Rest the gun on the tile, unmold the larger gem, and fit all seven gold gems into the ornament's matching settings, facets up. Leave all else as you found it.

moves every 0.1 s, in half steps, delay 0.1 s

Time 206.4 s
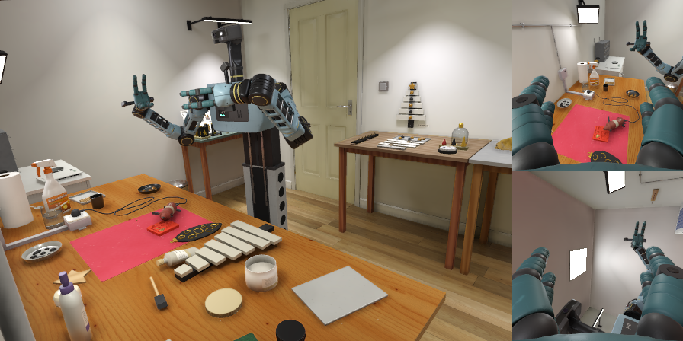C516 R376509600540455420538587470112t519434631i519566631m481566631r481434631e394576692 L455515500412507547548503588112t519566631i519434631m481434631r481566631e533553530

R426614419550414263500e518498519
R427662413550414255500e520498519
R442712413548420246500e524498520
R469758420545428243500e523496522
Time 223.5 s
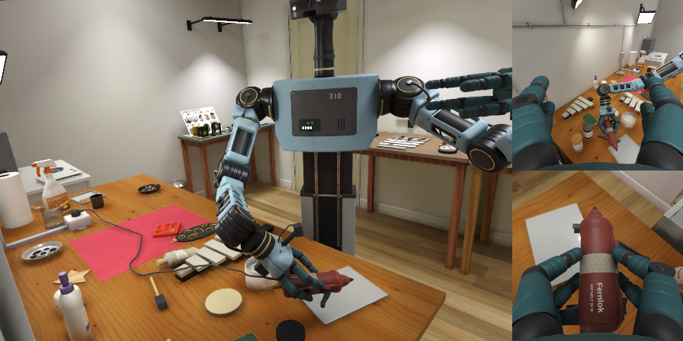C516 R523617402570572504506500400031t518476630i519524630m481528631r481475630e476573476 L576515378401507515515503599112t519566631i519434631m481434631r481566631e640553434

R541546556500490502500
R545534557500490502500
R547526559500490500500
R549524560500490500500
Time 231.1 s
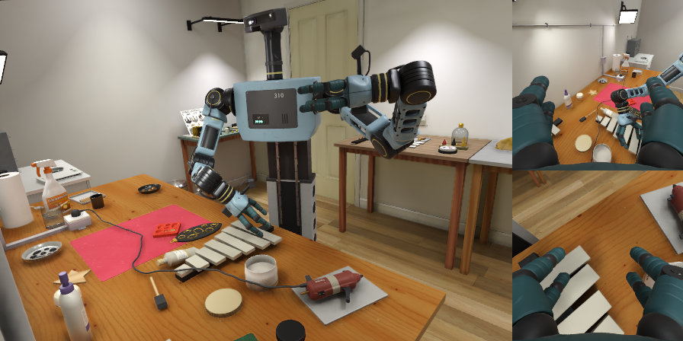C516 R493614482569572507509501400076t519454631i519546631m481546631r481454631e440583548 L525515433403507524525503597112t519566631i519434631m481434631r481566631e597554479

B456446485
B458448485
B460451486
B463454487
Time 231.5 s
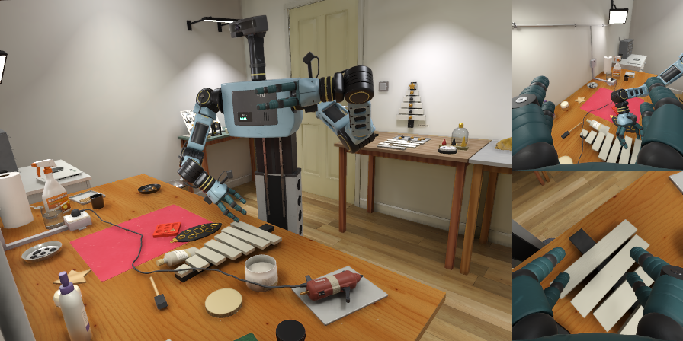C516 R475614509569572503504501400076t519454631i519546631m481546631r481454631e424583578 L504515459405507529529503596112t519566631i519434631m481434631r481566631e577553501

B467458489
B471463490
B475469491
B479474492
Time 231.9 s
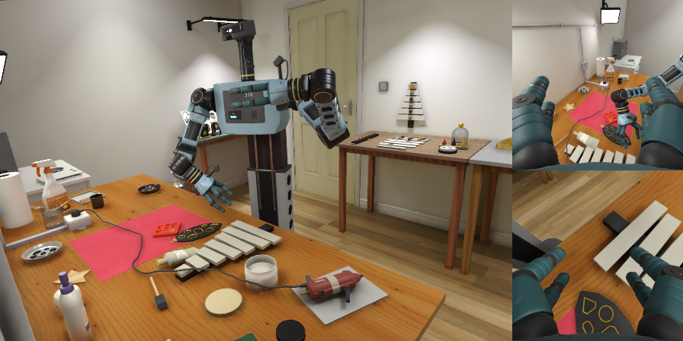C516 R461614530569572501501500400076t519454631i519546631m481546631r481454631e413583602 L489515479405507532532503595112t519566631i519434631m481434631r481566631e563553520

B484480494
B490487497
B495494499
hold
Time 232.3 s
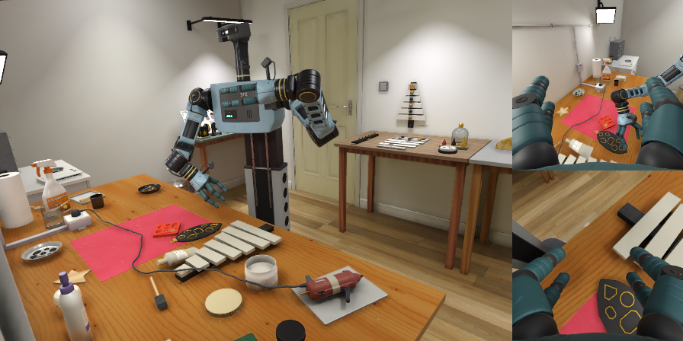C516 R456614539569572500499500400076t519454631i519546631m481546631r481454631e407583614 L483515488406507533534503594112t519566631i519434631m481434631r481566631e556553529

hold
hold
hold
hold
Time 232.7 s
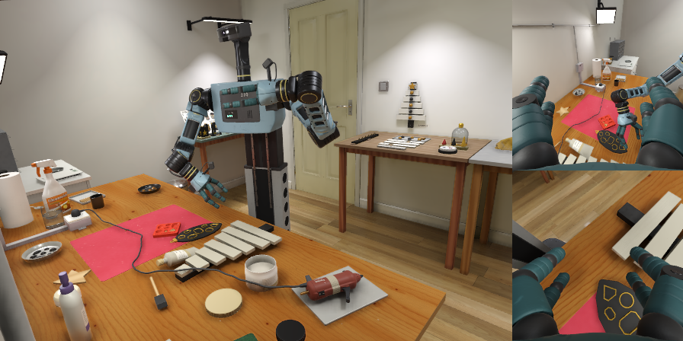C516 R457614538569572500500501400076t519454631i519546631m481546631r481454631e407583614 L484515487406507533534502594112t519566631i519434631m481434631r481566631e556553529

hold
hold
hold
R470500496499498504500t500492501i500508501m500508500r500492500
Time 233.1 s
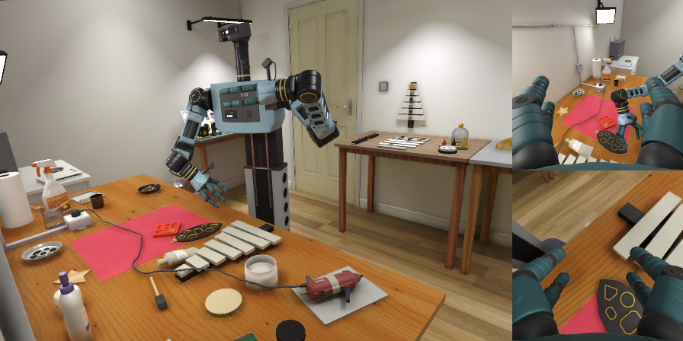C516 R456614539569572500500501400076t519454631i519546631m481546631r481454631e407583614 L483515487406507533534503594112t519566631i519434631m481434631r481566631e556553529

R436502494499496506500t500486501i500514501m500514500r500485500
R400512489499494510500t500488500r500487500
R380524484499492512500
R371532481498492514500
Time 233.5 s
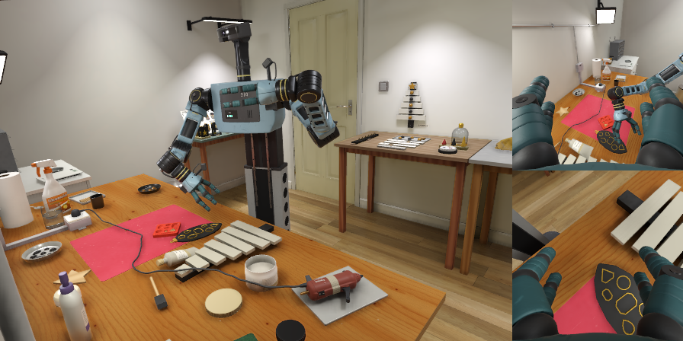C516 R446615537566575502502500400102t519441631i519559632m481558632r481441631e404581613 L483515487406507533534503594112t519566631i519434631m481434631r481566631e556553529

R367534480498492516500
R371530481498492516500
R380526484498492516500
R402520487499494512500
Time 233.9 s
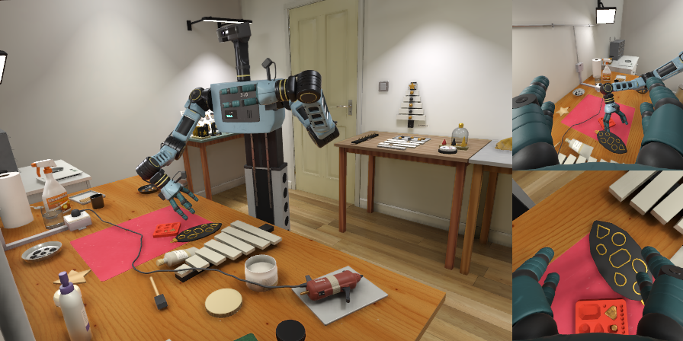C516 R424621534560580504507500400104t519440631i519560631m481560631r481440631e398575609 L483515487406507533534503594112t519566631i519434631m481434631r481566631e556553529

R426514491499496510500
R455508497
hold
hold
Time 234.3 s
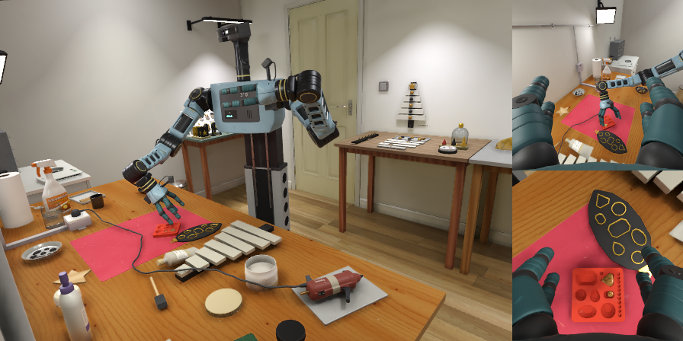C516 R412624532556583505509500400104t519440631i519560631m481560631r481440631e396570604 L483515487406507533534503594112t519566631i519434631m481434631r481566631e556553529

hold
hold
R500520502498500510500
R500542502498500516500
R500556502497500518500
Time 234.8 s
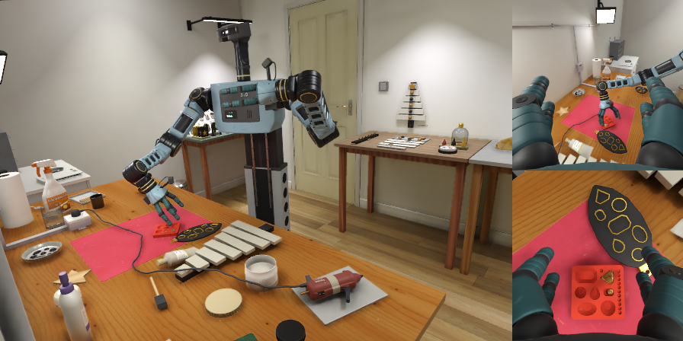C516 R411625532554584505509500400104t519440631i519560631m481560631r481440631e396570604 L483515487406507533534503594112t519566631i519434631m481434631r481566631e556553529

R499558504498500516500
R499552504
R499544504
R500528502
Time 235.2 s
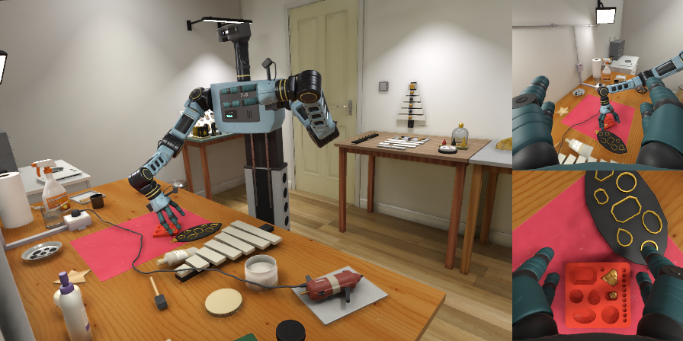C516 R411635532547588504509500400104t519440631i519560632m481560631r481440631e398571604 L483515487406507533534503594112t519566631i519434631m481434631r481566631e556553529

hold
hold
hold
hold
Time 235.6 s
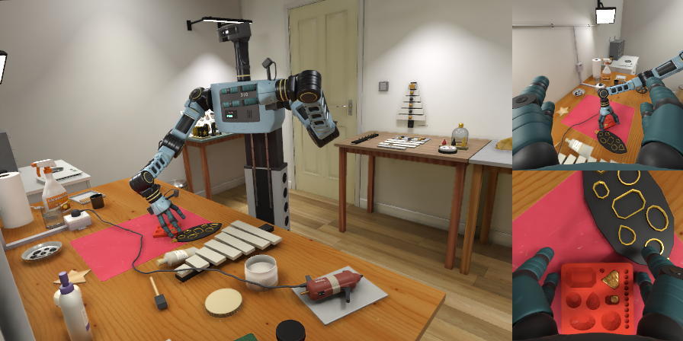C516 R411637532546589504509500400104t519440631i519560632m481560631r481440631e399571603 L483515487406507533534503594112t519566631i519434631m481434631r481566631e556553529

Rt500505500i500496500m500496500r500505500
hold
Rt500505500m500496500
Rt500503500i500497499m500495500r500506500
Rt500501500i500501500m500498501r500503501
Rt500504501i500495501m500493502r500508502
R501500504i500495501m500493502r500508502
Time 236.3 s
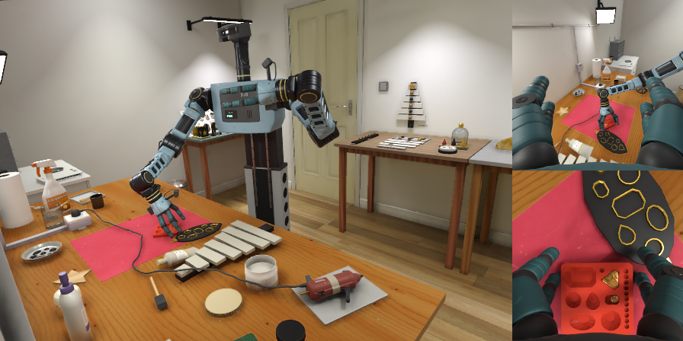C516 R411637531546589504509500400093t519446631i519556631m481558631r481442630e399571603 L483515487406507533534503594112t519566631i519434631m481434631r481566631e556553529

Rt500503500m500493501
R501502504
Rt500501500i500498500m500494501r500507501
Rt500497500i500502499m500498500r500503500
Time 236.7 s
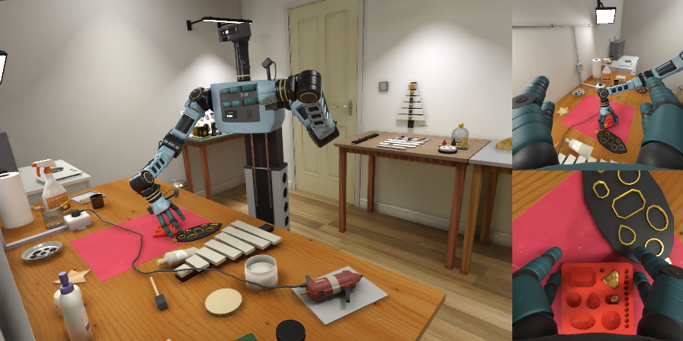C516 R411637532546589504509500400085t519450632i519551632m481556631r481444631e399571603 L483515487406507533534503594112t519566631i519434631m481434631r481566631e556553529

Rm500497500r500504500
Rt500497499
R499502504500504498500m500496500r500505501
R495502505500514498500
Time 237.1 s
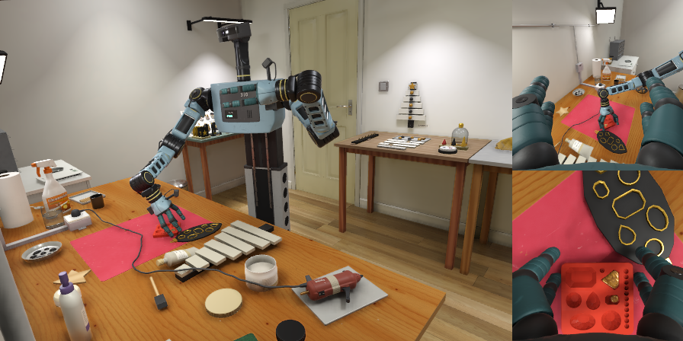C516 R411637532546589504509500400090t519447631i519553631m481556631r481444630e399571603 L483515487406507533534503594112t519566631i519434631m481434631r481566631e556553529

R490502508500526498500m500496500r500506501
R487502509500538500500m500496500r500506501
R485502511500544500500r500506501
R485502511499548498500m500495501
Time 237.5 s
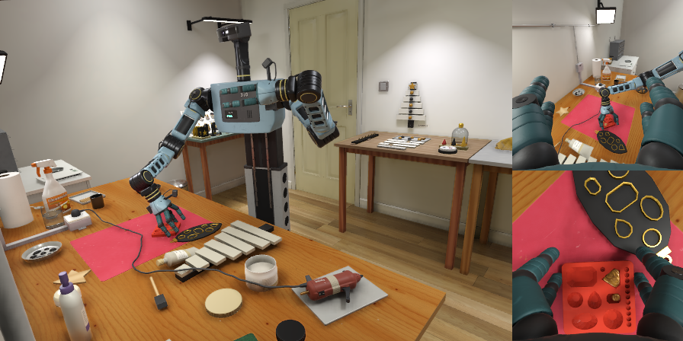C516 R410637532546589499498500400090t519447631i519553631m481555630r481446631e397573606 L483515487406507533534503594112t519566631i519434631m481434631r481566631e556553529

R487502511499548498500
R487502511499548498500
R485502511498548500500m500494501
R485502509498548500500m500493501
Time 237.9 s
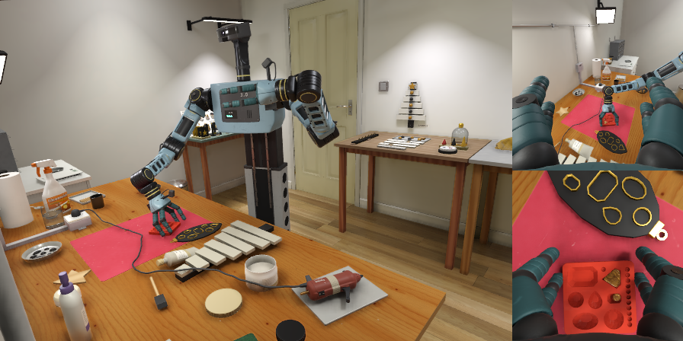C516 R407637533544588486469500405091t519447631i519553631m481555630r481447631e396577614 L483515487406507533534503594112t519566631i519434631m481434631r481566631e556553529

R485502509498548500500m500493502
R488502507499544498500m500492502
R490502508499538498500
R492502508498532500500r500505502
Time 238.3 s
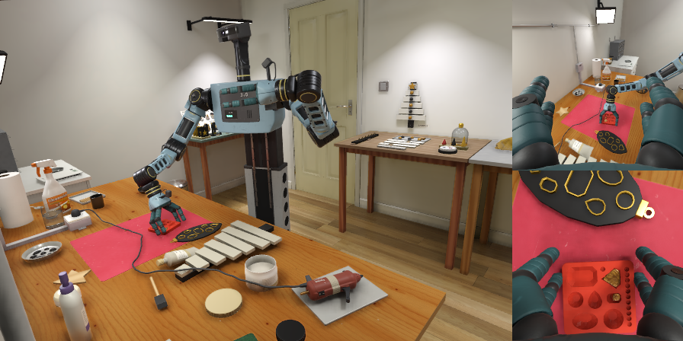C516 R405637533540588476448500414091t519447631i519553631m481555631r481446631e395580622 L483515487406507533534503594112t519566631i519434631m481434631r481566631e556553529

R492502506498522500500
Rm500492502
Rm500492501
hold
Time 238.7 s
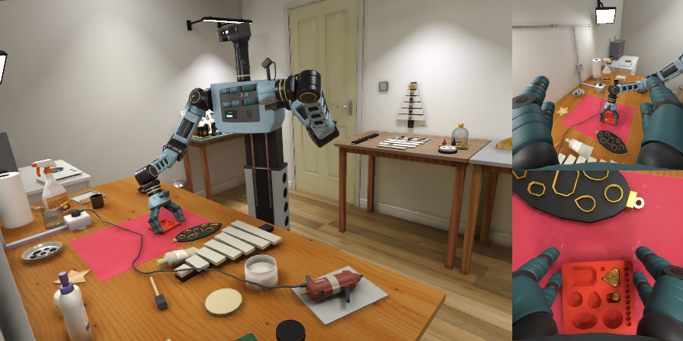C516 R403637534537588470437500422091t519447631i519553631m481554631r481446631e396581626 L483515487406507533534503594112t519566631i519434631m481434631r481566631e556553529

R501502502500502500500r500506501
hold
hold
R500498502500500500500r500507501
Rm500492501
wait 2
Rt500496500i500504500m500496501r500504501
R501500502t500493500i500507500m500500502r500499501
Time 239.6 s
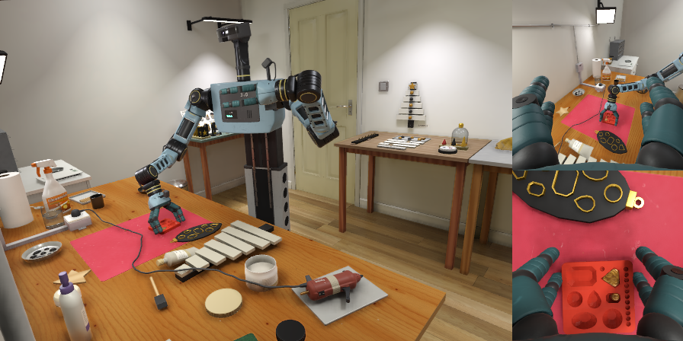C516 R403637534536588470437500423091t519446631i519553631m481554631r481446631e396581626 L483515487406507533534503594112t519566631i519434631m481434631r481566631e556553529

R501502502498502500500m500502502r500498501
Rm500503501r500497501
R501504502m500503500r500497500
Rm500504500r500496500
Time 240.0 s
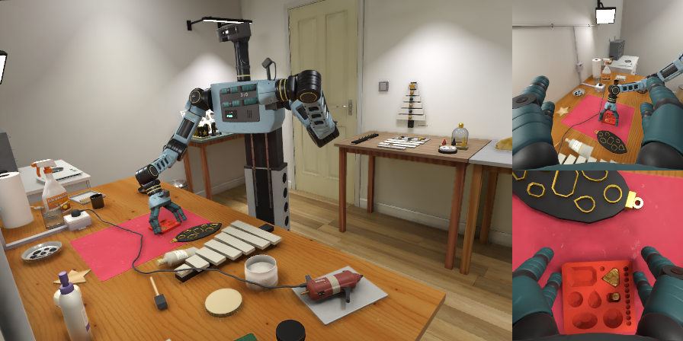C516 R403637534536588469436500423104t519440631i519560631m481556633r481444632e396581626 L483515487406507533534503594112t519566631i519434631m481434631r481566631e556553529

Rm500504499r500496499
Rr500495499
R501504502500500500500m500503498r500495499
R506502500501498502500m500501499r500494498
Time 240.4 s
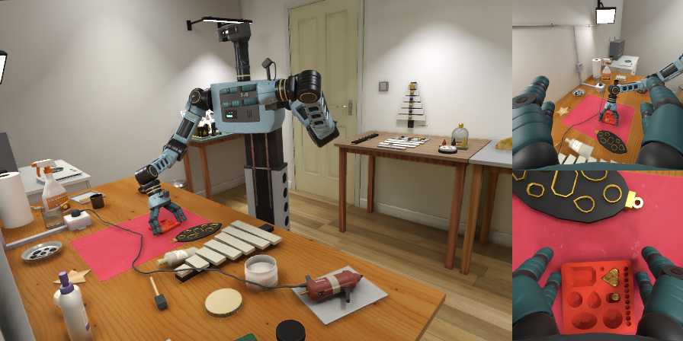C516 R403637534537588470436500423105t519440631i519560631m481560632r481443632e396581626 L483515487406507533534503594112t519566631i519434631m481434631r481566631e556553529

R513500497504494507500r500494498
R518500492506494510500r500494498
R521502489506496510500r500498499
R515502489r500501500
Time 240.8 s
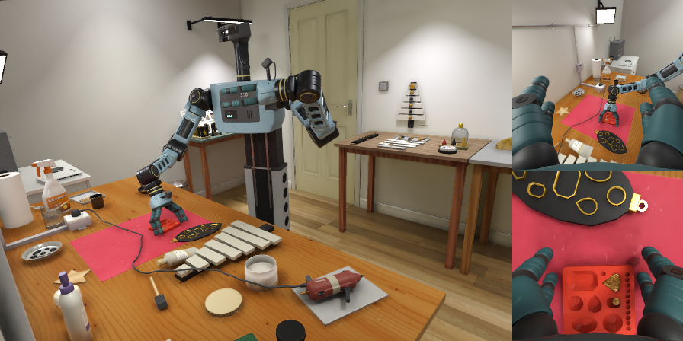C516 R405638533534590473438500421105t519440631i519560631m481561631r481437631e396581624 L483515487406507533534503594112t519566631i519434631m481434631r481566631e556553529

Rr500502501
R504500499
hold
R501500502500500500500r500502500
hold
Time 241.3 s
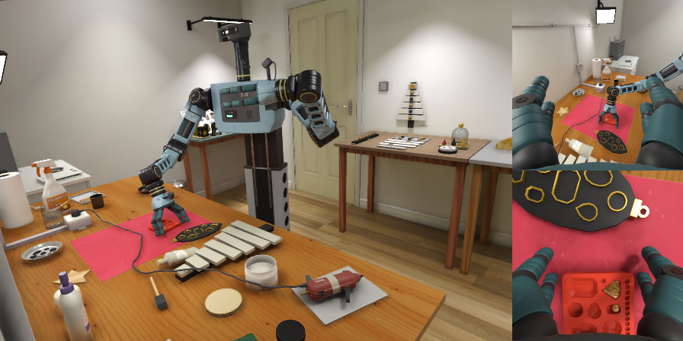C516 R406638532532591475439500421105t519440631i519560631m481561631r481438631e397581622 L483515487406507533534503594112t519566631i519434631m481434631r481566631e556553529

Rt500506500i500495500m500494500r500506500
hold
Rt500505500r500506500
Rm500497501r500504501
Rt500503501i500496501m500494502r500506502
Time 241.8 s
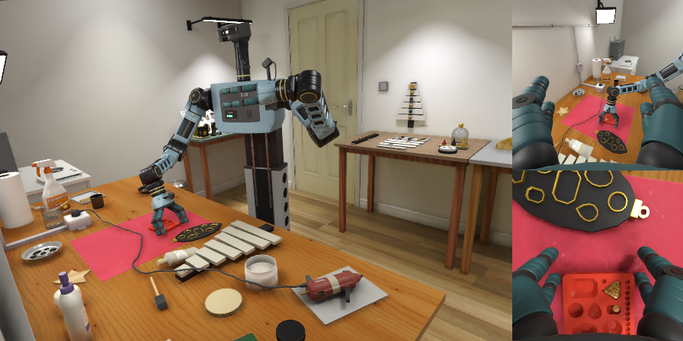C516 R407638532532591475439500421093t519446631i519555631m481557631r481442631e397581622 L483515487406507533534503594112t519566631i519434631m481434631r481566631e556553529

Rt500503501r500506502
Rm500494501r500506501
Ri500498500
Rt500501500
hold
Rt500498499i500502499m500498500r500503500
hold
R500500502r500503500
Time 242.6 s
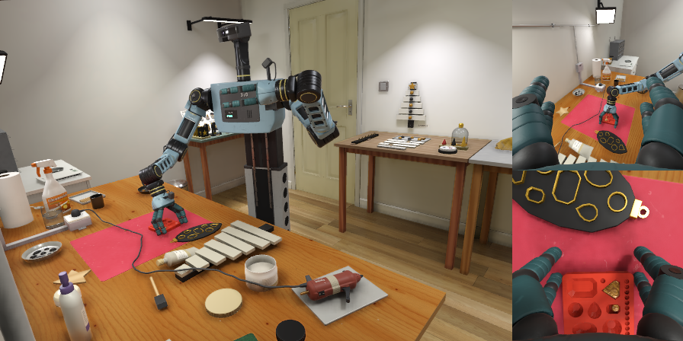C516 R407638531532591475439500421086t519449632i519552632m481555631r481444631e397581622 L483515487406507533534503594112t519566631i519434631m481434631r481566631e556553529

R494480507t500499500m500497500
R487456511500498500500m500496500r500504501
R476434521
R466426528500498498500
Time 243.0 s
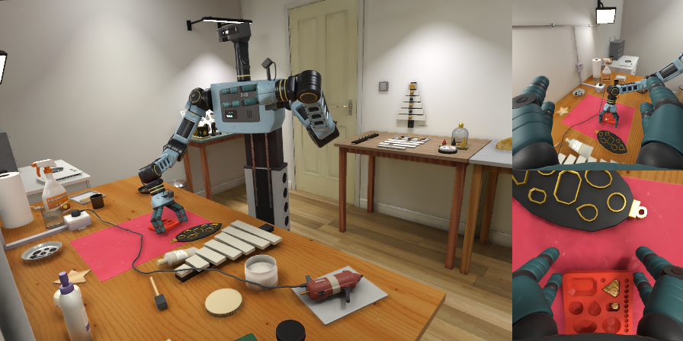C516 R406635532532591475439500421091t519447631i519554631m481555631r481445631e396580622 L483515487406507533534503594112t519566631i519434631m481434631r481566631e556553529

R456430536496498493500
R446438542489498485500m500497501
R438452548483500477500m500496501r500504501
R433464553478500472500
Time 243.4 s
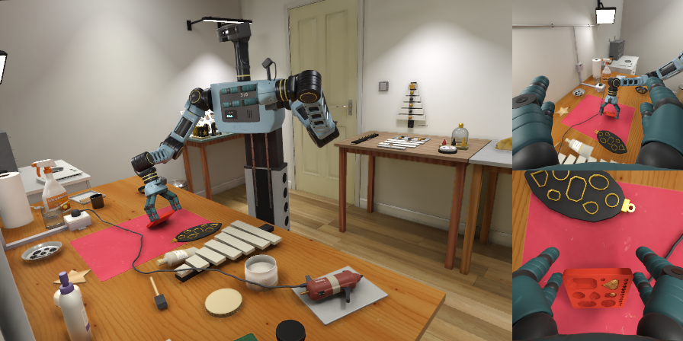C516 R399624537535590473439500420091t519446631i519554631m481555631r481445631e391578628 L483515487406507533534503594112t519566631i519434631m481434631r481566631e556553529

R427476558477500469500
R425488559476500471500
R425502559481500477500
R426514557486500482500
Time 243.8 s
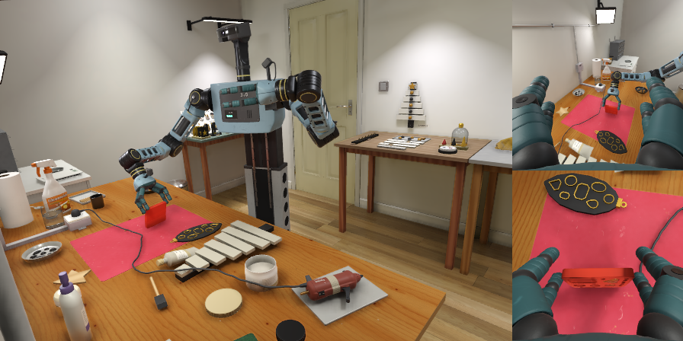C516 R388618545549579463440500420091t519446631i519554631m481555631r481446631e387577638 L483515487406507533534503594112t519566631i519434631m481434631r481566631e556553529

R430528554m500495501r500504500
R435542552496500493500
R445554544499500498500
R458562535m500495501
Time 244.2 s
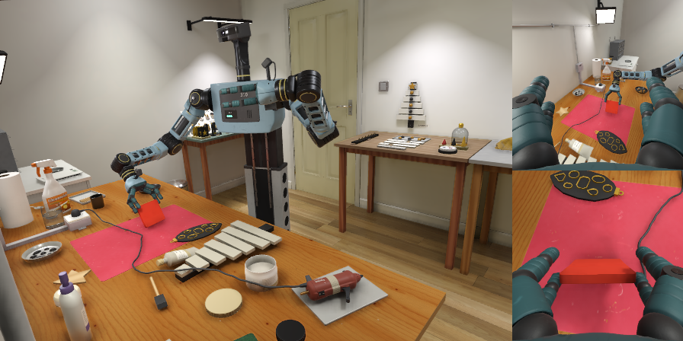C516 R376622554555572458440500420091t519446631i519554631m481554631r481446631e386576643 L483515487406507533534503594112t519566631i519434631m481434631r481566631e556553529

R471560526r500505501
R483552516
R491544512m500494501
R494540509
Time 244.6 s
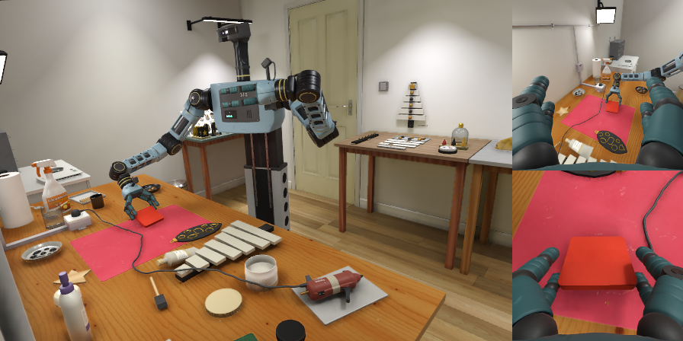C516 R370631559556571458440500420091t519446631i519554631m481554631r481445631e386576641 L483515487406507533534503594112t519566631i519434631m481434631r481566631e556553529

R497528505r500506501
hold
hold
Rm500494501
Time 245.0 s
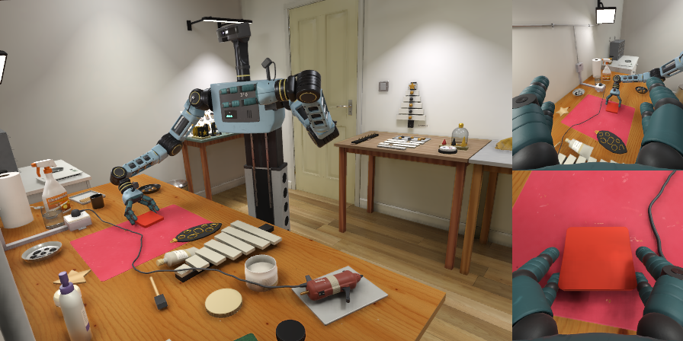C516 R369636560556571458440500420091t519446631i519554631m481554631r481446631e386577639 L483515487406507533534503594112t519566631i519434631m481434631r481566631e556553529

hold
hold
R500500502500500500500r500507502
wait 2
Rm500494501
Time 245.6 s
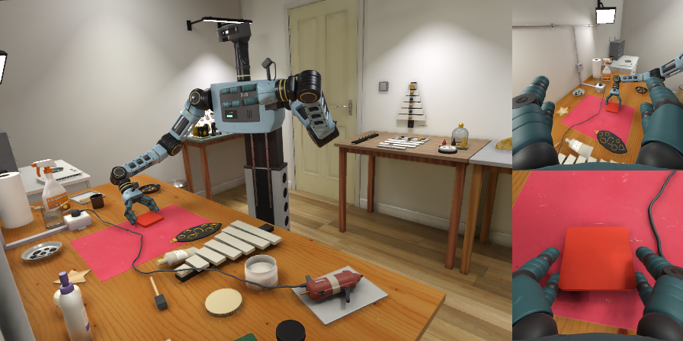C516 R369636560556572458440500420091t519446631i519554631m481554631r481445631e386577639 L483515487406507533534503594112t519566631i519434631m481434631r481566631e556553529

Rt500493500i500507500m500501502r500500502
R501502502m500502502r500499502
Rm500503501r500498501
R503504503m500503500r500497500
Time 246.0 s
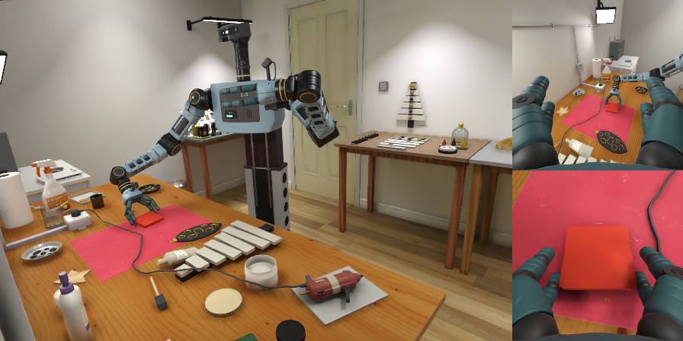C516 R369636560556571458440500420103t519440631i519559631m481556632r481445633e386576639 L483515487406507533534503594112t519566631i519434631m481434631r481566631e556553529

Rm500504500r500496500
Rr500495499
R503500503m500503499r500494499
R503486503r500493498
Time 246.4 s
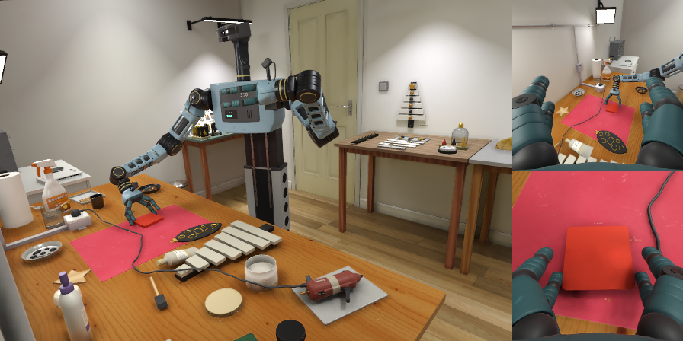C516 R369636560556572458440500420105t519439631i519561631m481559632r481445633e386576639 L483515487406507533534503594112t519566631i519434631m481434631r481566631e556553529

R503470503r500492498
R501456502r500497498
R501456502r500500499
R501470502
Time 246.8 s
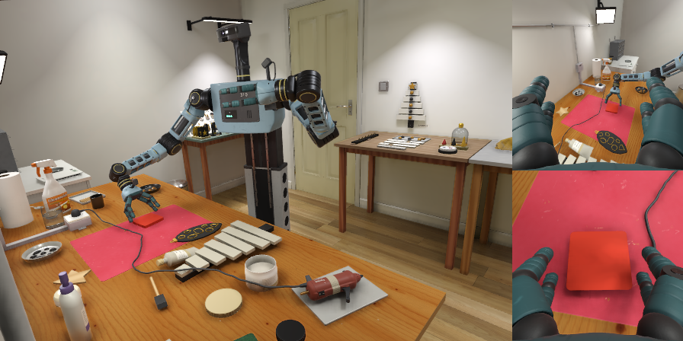C516 R369632560556572458440500420105t519439631i519561631m481561632r481438631e386576641 L483515487406507533534503594112t519566631i519434631m481434631r481566631e556553529

Rr500501500
R502494500
hold
hold
hold
